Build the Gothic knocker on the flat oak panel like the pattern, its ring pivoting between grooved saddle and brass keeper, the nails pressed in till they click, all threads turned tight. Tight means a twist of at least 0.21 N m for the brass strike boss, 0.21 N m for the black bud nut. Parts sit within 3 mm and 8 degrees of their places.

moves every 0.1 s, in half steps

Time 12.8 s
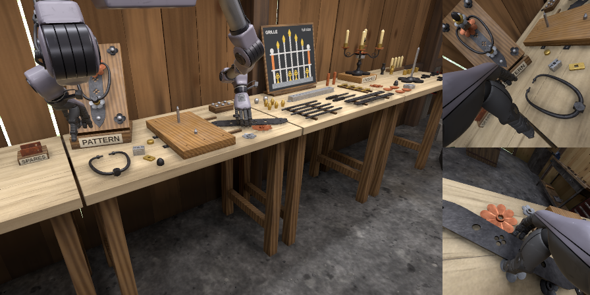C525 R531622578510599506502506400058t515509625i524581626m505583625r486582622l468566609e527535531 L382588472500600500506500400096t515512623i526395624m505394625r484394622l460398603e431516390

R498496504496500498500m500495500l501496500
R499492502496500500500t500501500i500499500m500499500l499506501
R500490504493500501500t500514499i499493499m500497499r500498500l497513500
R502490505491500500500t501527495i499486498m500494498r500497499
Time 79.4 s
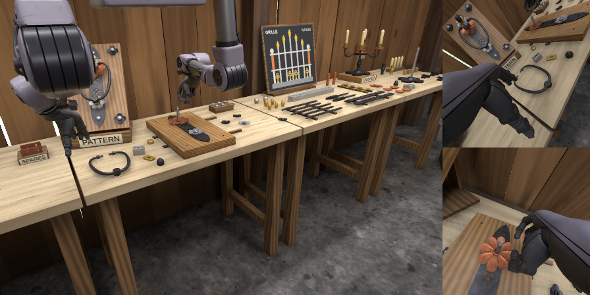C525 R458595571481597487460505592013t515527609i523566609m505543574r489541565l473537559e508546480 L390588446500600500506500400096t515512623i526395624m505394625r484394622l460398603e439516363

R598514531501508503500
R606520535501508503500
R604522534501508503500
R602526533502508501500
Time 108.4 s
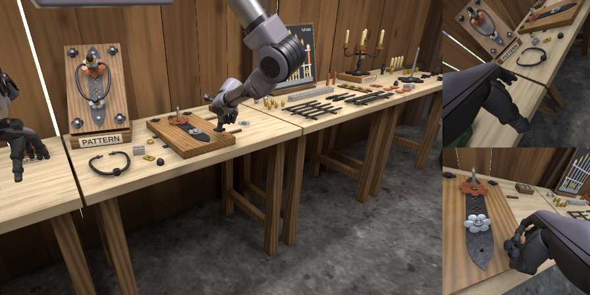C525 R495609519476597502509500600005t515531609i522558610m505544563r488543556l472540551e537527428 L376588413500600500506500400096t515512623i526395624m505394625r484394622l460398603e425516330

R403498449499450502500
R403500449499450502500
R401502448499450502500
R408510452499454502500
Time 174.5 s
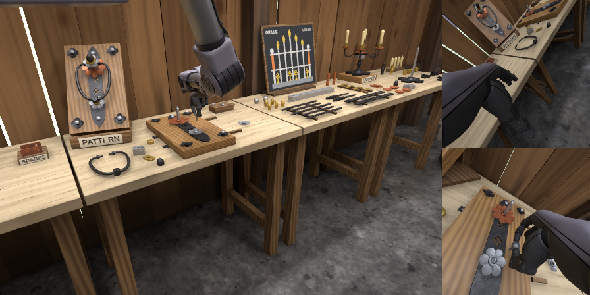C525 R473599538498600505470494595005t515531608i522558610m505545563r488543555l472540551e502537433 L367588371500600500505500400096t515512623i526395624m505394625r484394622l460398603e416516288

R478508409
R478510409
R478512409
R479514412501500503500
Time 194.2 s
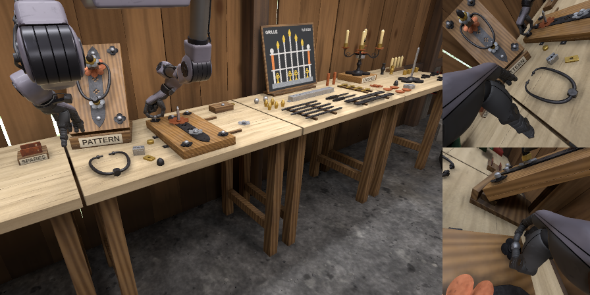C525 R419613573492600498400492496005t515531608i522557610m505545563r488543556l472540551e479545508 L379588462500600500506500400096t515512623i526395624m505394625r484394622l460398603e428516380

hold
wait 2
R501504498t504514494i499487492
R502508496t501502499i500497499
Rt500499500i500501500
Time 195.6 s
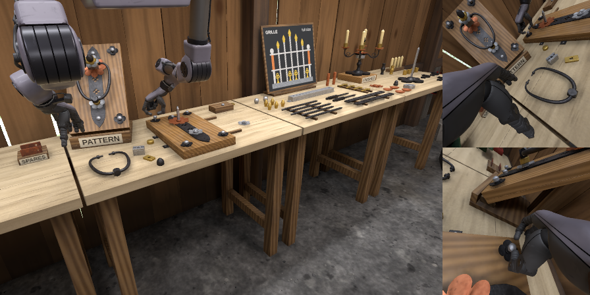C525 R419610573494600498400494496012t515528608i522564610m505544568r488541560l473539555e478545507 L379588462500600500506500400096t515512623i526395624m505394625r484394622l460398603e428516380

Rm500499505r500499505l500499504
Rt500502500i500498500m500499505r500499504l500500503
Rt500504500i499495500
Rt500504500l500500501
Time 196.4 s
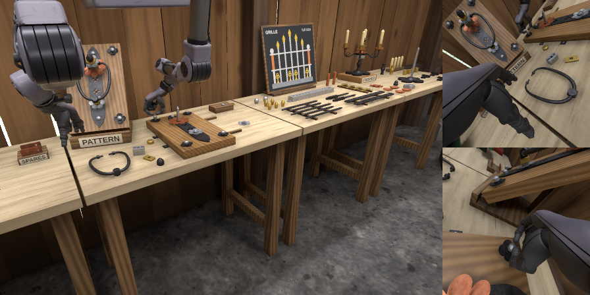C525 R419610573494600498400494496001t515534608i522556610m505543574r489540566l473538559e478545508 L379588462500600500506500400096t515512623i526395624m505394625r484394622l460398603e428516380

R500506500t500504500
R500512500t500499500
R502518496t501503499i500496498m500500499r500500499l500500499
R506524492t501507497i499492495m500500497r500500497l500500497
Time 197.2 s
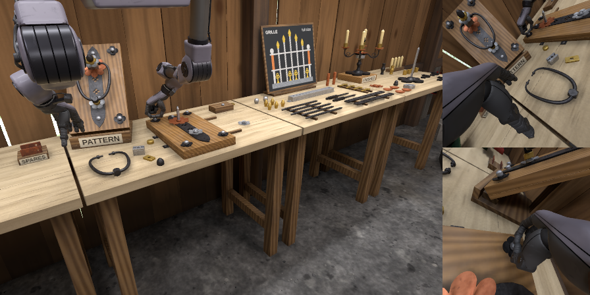C525 R420614573493600499400493496000t516540604i521550605m505543570r489540562l473538556e479545508 L378588463500600500506500400096t515512623i526395624m505394625r484394622l460398603e428516380

R510530485m500500497r500500497l500500498
R509528487i499492497l500500498
R504512491t501505500i500496500m500499500r500501500l500501500
R502496496t500497503i501505503m500500504r500500504l500500503
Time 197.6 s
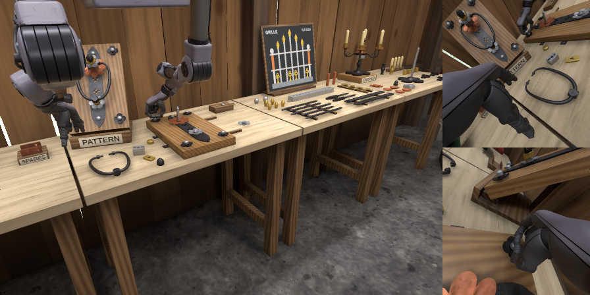C525 R420614573493600499400493496000t516540604i521550605m505543568r489540559l473538554e479545507 L378588463500600500506500400096t515512623i526395624m505394625r484394622l460398603e428516380

R497482501t499491504i501511504m500500506r500499506l500499505
R493470505i501511503m500501506r500499506l500499505
R495476506
Ri500503501
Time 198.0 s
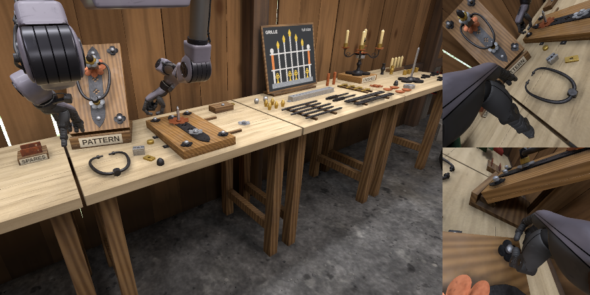C525 R419610574494600498400494496005t515532608i522561609m505544574r489540566l473537559e478545507 L379588462500600500506500400096t515512623i526395624m505394625r484394622l460398603e428516380

hold
hold
R518494513500510500500t500499500i500501500
R541488530500520500500t500496500i500504500
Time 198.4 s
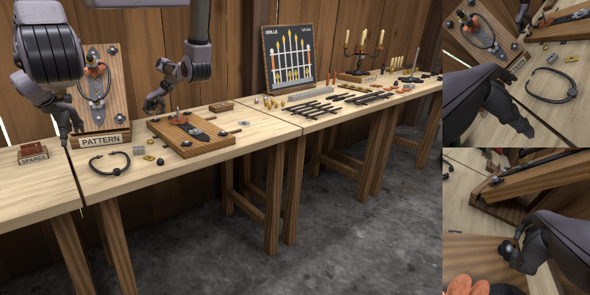C525 R420609575494600498400494499007t515531608i522562610m505544575r489540566l473537560e480545507 L378588462500600500506500400096t515512623i526395624m505394625r484394622l460398603e428516380

R564486546500528500500t500494500i500505500
R577486556500534500500
R583488562500538500500
R585490563500538500500i500501500
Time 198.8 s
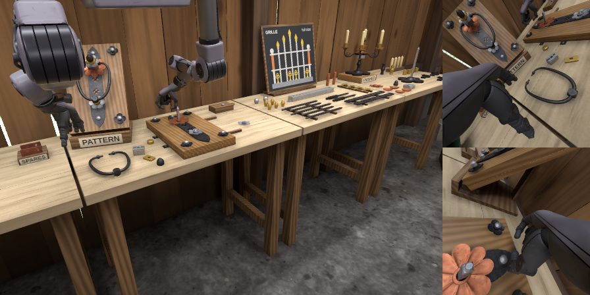C525 R436606586494600500403494523015t515525608i523567610m505544575r489540566l473537560e494545510 L379588462500600500506500400096t515512623i526395624m505394625r484394622l460398603e428516380

R585492563500538500500
R585492563502540501500
R585492563502540501500
R582492559501538498500
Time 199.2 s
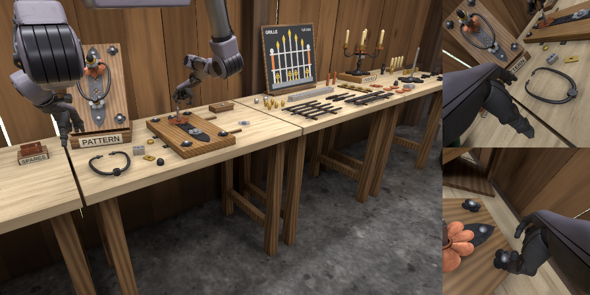C525 R454605599493600501413494549016t515525608i523567610m505544575r489540566l473537560e508542515 L379588462500600500506500400096t515512623i526395624m505394625r484394622l460398603e428516380

R585492563501538498500
R585494563500538500500
R583496562500538500500
R583496562501540498500
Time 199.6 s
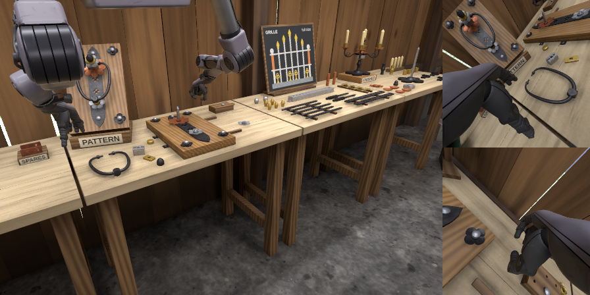C525 R472603613494600502431494572016t515525608i523567610m505544575r489540566l473537560e517538520 L379588462500600500506500400096t515512623i526395624m505394625r484394622l460398603e428516380

R583496562501540498500
R581496561503538499500
R583498562503538499500
R581502561501536498500
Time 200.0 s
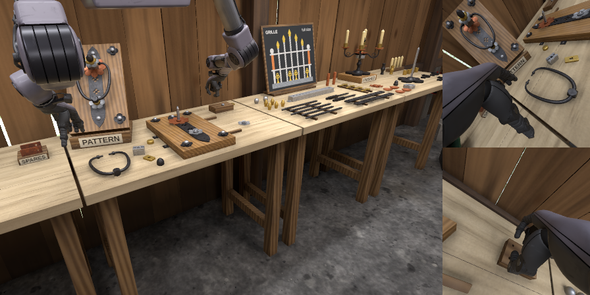C525 R488602624495600504451494587016t515525608i523567610m505544575r489540566l473537560e521534526 L379588462500600500506500400096t515512623i526395624m505394625r484394622l460398603e428516380

R567508549500530500500
R547510537501522498500
R527510518501514498500
R506504505
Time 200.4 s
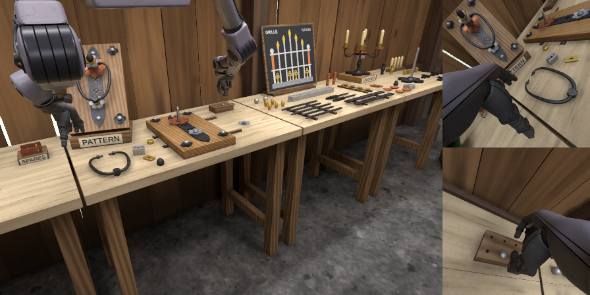C525 R501604634496600505470494595016t515525608i523567610m505544575r489540566l473537560e520532532 L379588462500600500506500400096t515512623i526395624m505394625r484394622l460398603e428516380

hold
hold
R498528499
R499552497
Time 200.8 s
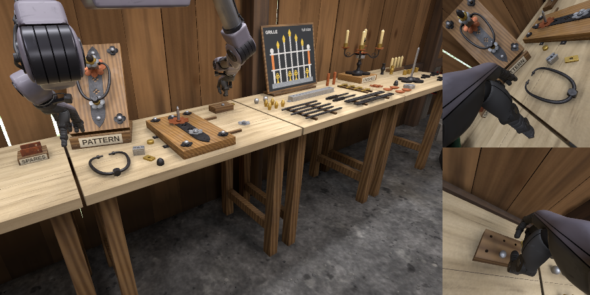C525 R502604634497600506471494595016t515525608i523567610m505544575r489540566l473537560e518532533 L379588462500600500506500400096t515512623i526395624m505394625r484394622l460398603e428516380

R496558498500498500500
R498550499
R500540500
R500530500t501502500i500498500
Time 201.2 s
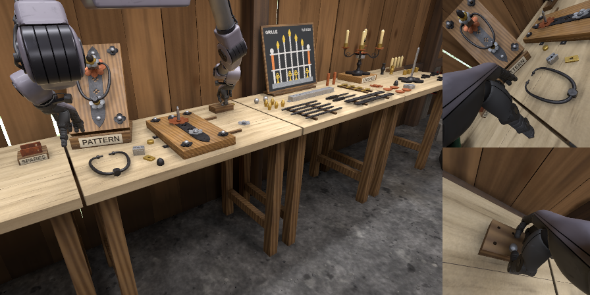C525 R501617634496600505470494595016t515525608i523567610m505544575r489540566l473537560e511532537 L379588462500600500506500400096t515512623i526395624m505394625r484394622l460398603e428516380

R500516500t500505500i499495500
hold
Ri500495500
R500502500i499495500
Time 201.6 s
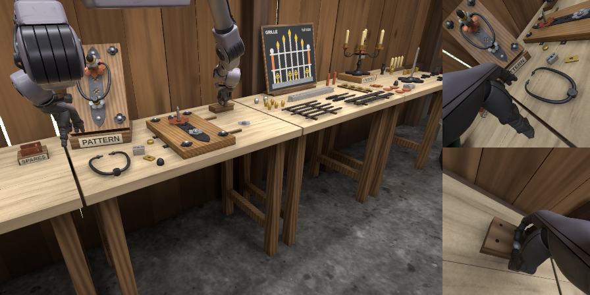C525 R501619634497600505470494595009t515529608i522562610m505544575r489540566l473537560e509532538 L379588462500600500506500400096t515512623i526395624m505394625r484394622l460398603e428516380

Rt500501500i499495500
Rt500502501i499495500
Rt501501500i500498499m500500499
R500500500t501507498i499494496m500500497r500501498l500500498
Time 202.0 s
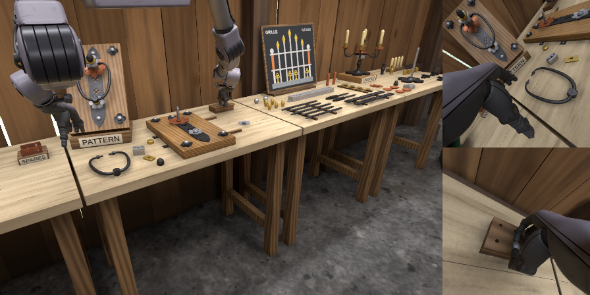C525 R501619634497600505470494595006t515530608i522558610m505544574r489540566l473537560e509532538 L379588462500600500506500400096t515512623i526395624m505394625r484394622l460398603e428516380

R500494500t502512494i499489492r500500497
R500486500t502514494i499488492m500500497l500500497
R500476500t502515494i499486492m500500497r500500497
R500470500m500500497r500500497l500500498
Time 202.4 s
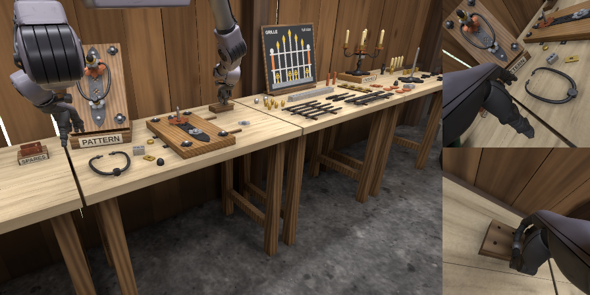C525 R501615634497600505470494595005t514531608i522558609m505544570r489540563l473537557e511533536 L379588462500600500506500400096t515512623i526395624m505394625r484394622l460398603e428516380

R500464500m500500497l500500498
R500462500m500500497r500500497l500500498
R500474500
R500490500t504514493i499485491m500500497r500501497l500501498
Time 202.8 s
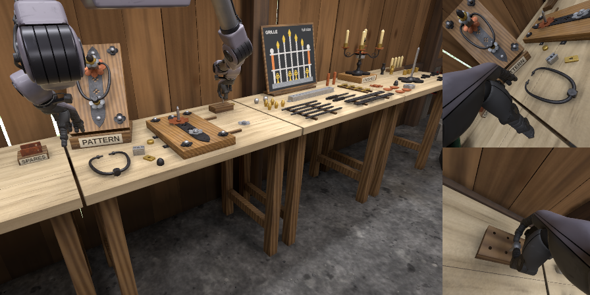C525 R501609634497600505470494595004t513532608i522558610m505544567r489540559l473537555e516533533 L379588462500600500506500400096t515512623i526395624m505394625r484394622l460398603e428516380

hold
Rm500500497r500501498l500501498
R500500496500498500500
R496496471500490500500
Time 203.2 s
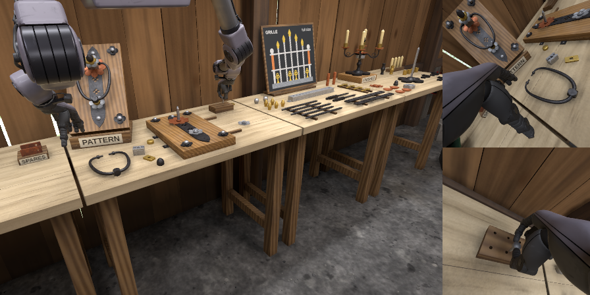C525 R501609634497600505469494595004t513532608i522558610m505544564r488541557l473538553e517533533 L379588462500600500506500400096t515512623i526395624m505394625r484394622l460398603e428516380

R491494442500478500500m500501499r500501499l500501499
R487494415500468500500
R484494403499462502500
R482494397499460502500
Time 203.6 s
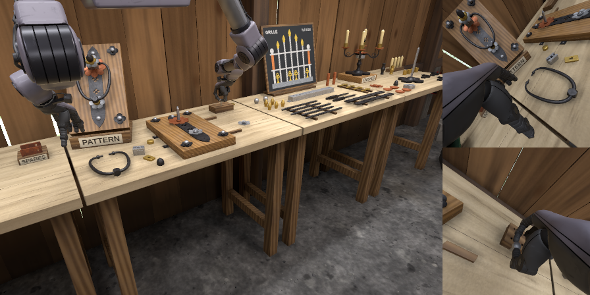C525 R498608615496600505447494585005t513532608i522558610m505545563r488542556l472539552e529532521 L379588462500600500506500400096t515512623i526395624m505394625r484394622l460398603e428516380

R482494393499458502500t505515493r500501499l500501499
R482496393499460502500
R481496394499460502500
R482496393499458502500
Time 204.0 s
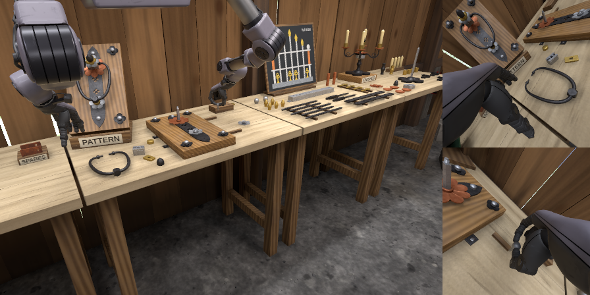C525 R494607595495600504428494569005t514532608i522558610m505545563r488543555l472540551e542527509 L379588462500600500506500400096t515512623i526395624m505394625r484394622l460398603e428516380

R482494393499458502500
R481494394499458502500
R482496397498460504500
R481498394496458503500
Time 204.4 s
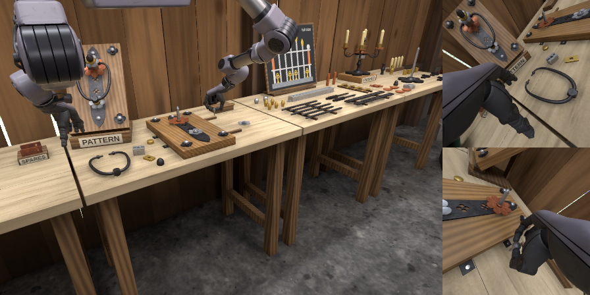C525 R490606569493600502409493541005t514531608i522558610m505545563r488543555l472540551e551520501 L379588462500600500506500400096t515512623i526395624m505394625r484394622l460398603e428516380

R483498395497460501500
R481496394499460502500
R483498395499460502500
R481500394499458502500
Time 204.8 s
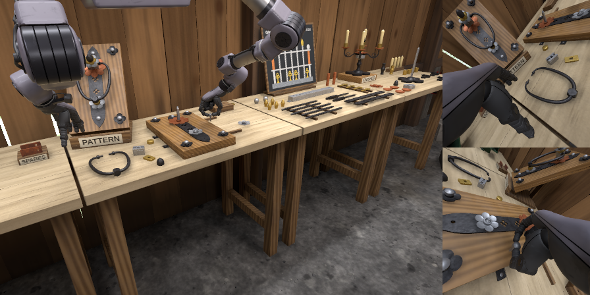C525 R486605547492600499401493512005t514531608i522558610m505545563r488543555l472540551e554516493 L379588462500600500506500400096t515512623i526395624m505394625r484394622l460398603e428516380

R480500396497458501500
R480500396497460501500
R482502397499460502500
R484506403499462502500
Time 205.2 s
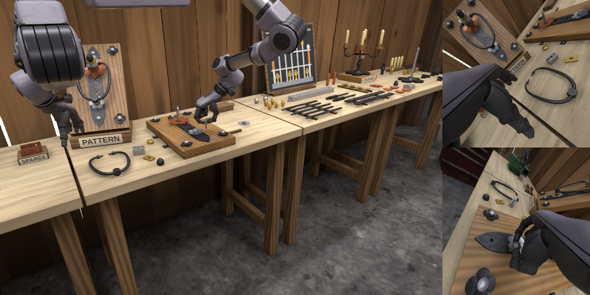C525 R482605525492600497402492483005t514531608i522558610m505545563r488543555l472540551e552517480 L379588462500600500506500400096t515512623i526395624m505394625r484394622l460398603e428516380

R486512417498468499500
R490518448498480499500
R495524479
R501516498
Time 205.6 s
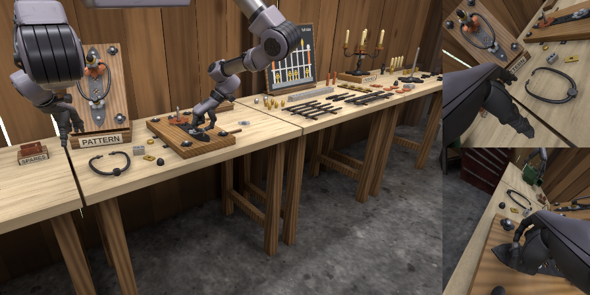C525 R480609515493600495405492471005t514531608i522558610m505545563r488543555l472540551e545521471 L379588462500600500506500400096t515512623i526395624m505394625r484394622l460398603e428516380

hold
hold
hold
R500502500500498500500t506517491i499483488
R499502502501498503500t506520490i499481487
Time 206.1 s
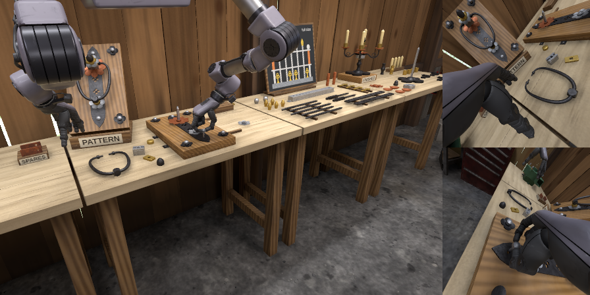C525 R480610516493600495405492470005t515531608i522558610m505545563r488543555l472540551e544521471 L379588462500600500506500400096t515512623i526395624m505394625r484394622l460398603e428516380

R499504502503498504500i499481486
R499506502t505520489
R500508500
R500508500
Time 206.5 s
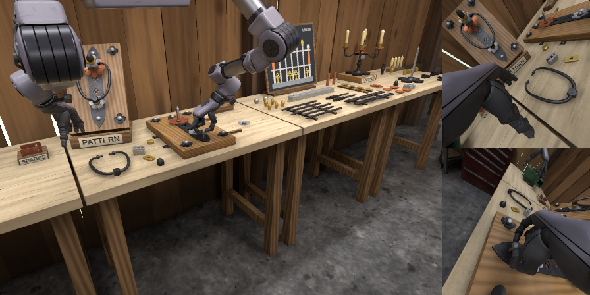C525 R481611516492600496405491469005t514531608i522558610m505545563r488543555l472540551e544522471 L379588462500600500506500400096t515512623i526395624m505394625r484394622l460398603e428516380

R500508500
R498510499
R498510499
R496510498
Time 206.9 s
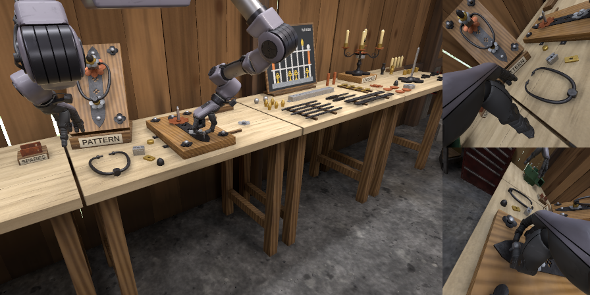C525 R481613516492600496405491470005t514532608i522558610m505545563r488543555l472540551e543523471 L379588462500600500506500400096t515512623i526395624m505394625r484394622l460398603e428516380

R498512499
R498514499
R498514499
hold
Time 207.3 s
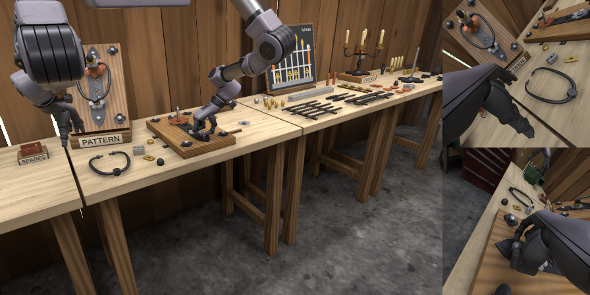C525 R481614516492600496405491470005t514532607i522558610m505545563r488543555l472540551e542524471 L379588462500600500506500400096t515512623i526395624m505394625r484394622l460398603e428516380

hold
hold
R498500499
hold
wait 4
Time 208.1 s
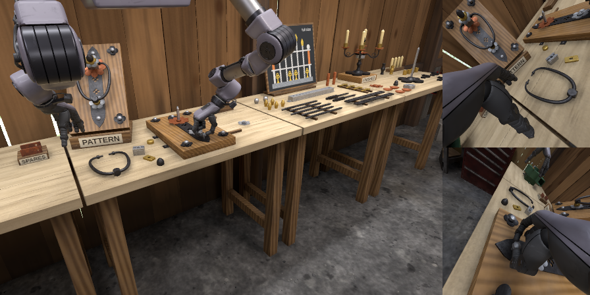C525 R481614516492600496405491470005t514532608i522558610m505545563r488543555l472540551e542524471 L379588462500600500506500400096t515512623i526395624m505394625r484394622l460398603e428516380

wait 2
R498504499t505515494i499486491
R498506499t502504499i500495498
Rt500499500i500501500
R498504499
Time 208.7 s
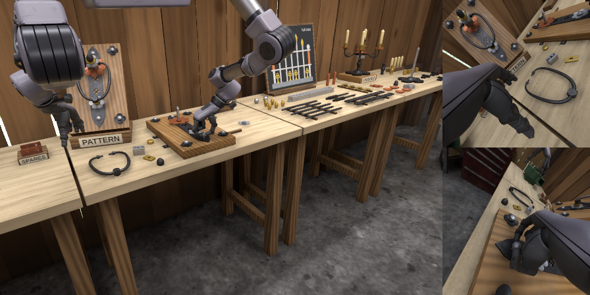C525 R481614516491600496405491470005t514531607i522558610m505545563r488543555l472540551e541524471 L379588462500600500506500400096t515512623i526395624m505394625r484394622l460398603e428516380

R498490499500500496500t500499500i500502500
R498476499501500494500t500499500
R499476502500500496500t500497500i500503500
R502486505t500496500i500503500m500500501r500500501
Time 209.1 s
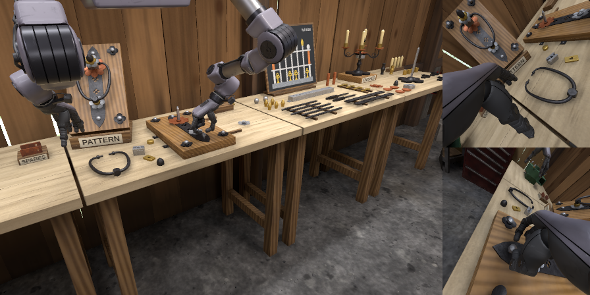C525 R480611516494600497405494470009t514529607i522560610m505545563r488543555l472540551e542523470 L379588462500600500506500400096t515512623i526395624m505394625r484394622l460398603e428516380

R502494505t501499501i501504500m500499505r500498505l500499504
Rt501502501m500498507r500499505l501497505
Rm500498508r500499505l501498506
Rt501502500m500500506r500499505l500499505
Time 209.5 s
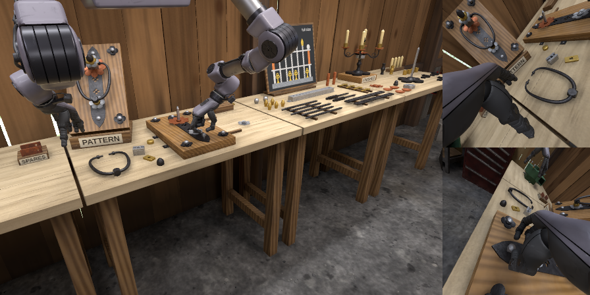C525 R481610516495600496405494470010t515529609i522564610m505543571r488542561l473538556e543522470 L379588462500600500506500400096t515512623i526395624m505394625r484394622l460398603e428516380

Rt501502500i500498500m500501505r500498506l500500504
Rt501505500i500495500
R500500500501500498500i499495500
Ri499495500
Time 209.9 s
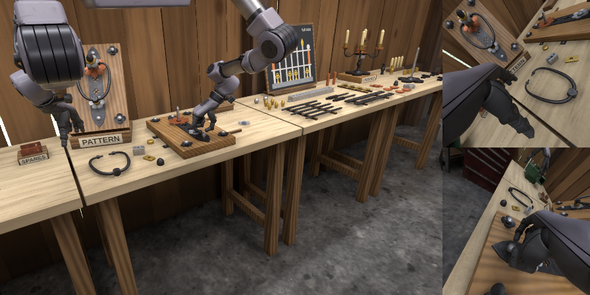C525 R481610516495600497405494470004t516533609i522560610m505544574r489540566l473538559e543522470 L379588462500600500506500400096t515512623i526395624m505394625r484394622l460398603e428516380

R500502500t500502500i500495500
R500506500t500502500
R501512498t500503500
R502518496t500501500
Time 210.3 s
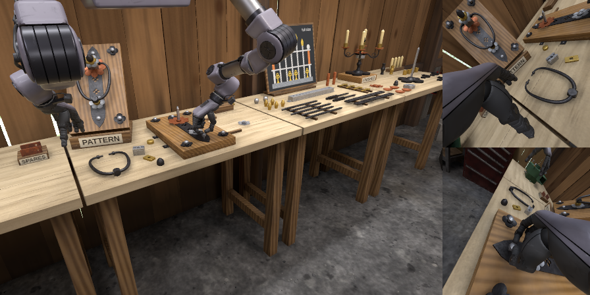C525 R481612516495600497405494470000t516536608i522555610m505544575r489540566l473538559e542523470 L379588462500600500506500400096t515512623i526395624m505394625r484394622l460398603e428516380

R503524495t500502499i500496498m500500499r500500499l500500499
R502532492t500507497i499491495m500500497r500500497l500500497
R502534492t501513494i499487492
R504528493t502513494i499488492m500500497r500500497
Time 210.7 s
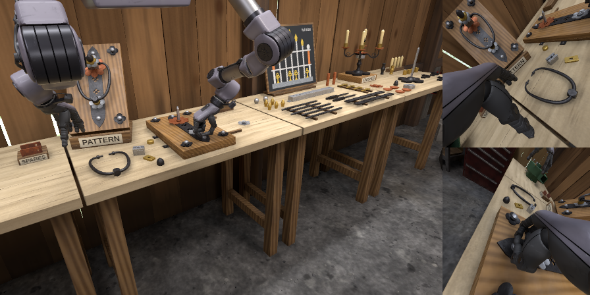C525 R481615516495600497405494470000t516539604i521549605m505544572r489540564l473538557e540524469 L379588463500600500506500400096t515512623i526395624m505394625r484394622l460398603e428516380

R502528492t502510497i499492496m500500497r500500497l500500498
R500528491t502512497i499490496m500500497r500500497l500500498
R501524494498502499500t502513496i499489496
R499508497t502508499i500494499m500499500r500501500l500501500
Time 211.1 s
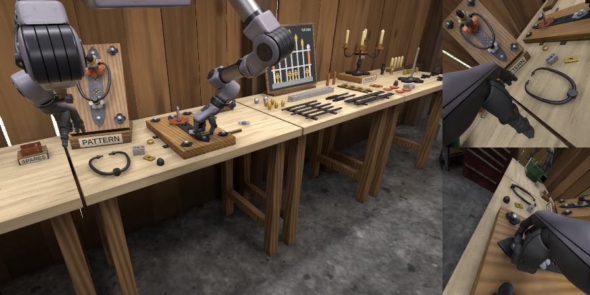C525 R481616516495600497405494470000t516539603i521550604m505544569r489540561l473538555e539525469 L379588463500600500506500400096t515512623i526395624m505394625r484394622l460398603e428516380

R497490501500500500500t500499504i500504504m500500503r500500503l500500503
R496476503t500492505i501512505m500500505r500500505l500500504
R497466505t500491504i501512504r500500505l500499504
R500476504m500500503r500500503
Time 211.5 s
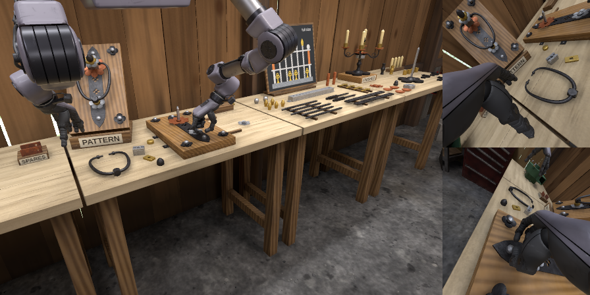C525 R481610516495600497405494470004t516533608i522560609m505544573r489540566l473537559e542523470 L379588462500600500506500400096t515512623i526395624m505394625r484394622l460398603e428516380

hold
hold
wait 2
Lr500502500
Lr502520501l502508504
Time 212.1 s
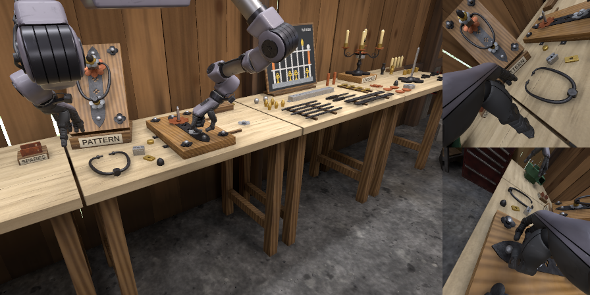C525 R481610516495600497405494470007t515531609i522561610m505544574r489540566l473537560e543522470 L379588462500600500506500400096t515512623i526395624m505394625r484394622l460398603e428516380

Lr504552487l508536505
Lr505562457l512560485
Lr503543447l511554458
Lr501516459l505529454
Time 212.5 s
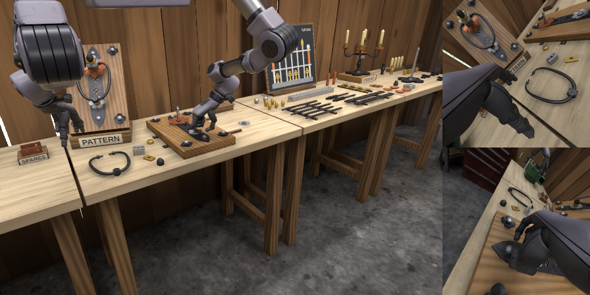C525 R481610516495600497405494470007t515531609i522561610m505544574r489540566l473537560e543522470 L379588462500600500506500400096t515512623i526395624m505394625r489459585l473457591e428516380

Ll501506472
Lr500500494l500499490
R500496500 Ll500499496
R499480502 Ll500499497
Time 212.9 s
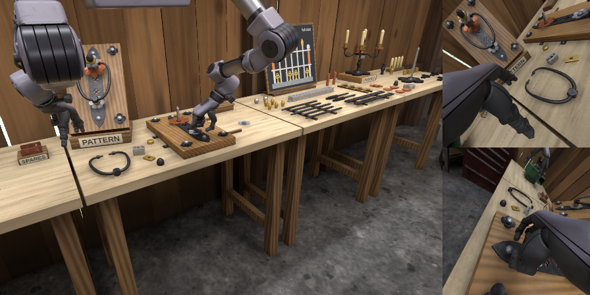C525 R481610516495600497405494470007t515531609i522561610m505544574r489540566l473537560e543522470 L379588462500600500506500400096t515512623i526395624m505394625r489460567l473463561e428516380

R499460506500504500500
R499438520501508498500
R498424535501514498500
R499418547501518498500
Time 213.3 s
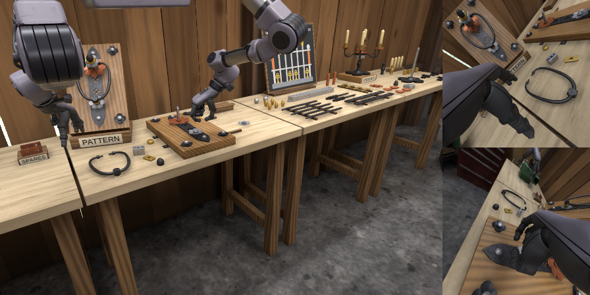C525 R480597520496600498403495476007t515531609i522561610m505544574r489540566l473537560e552515475 L379588462500600500506500400096t515512623i526395624m505394625r489460566l473462560e428516380

R498422553501522498500
R497428559502524496500
R496434565502526496500
R496438570502528496500
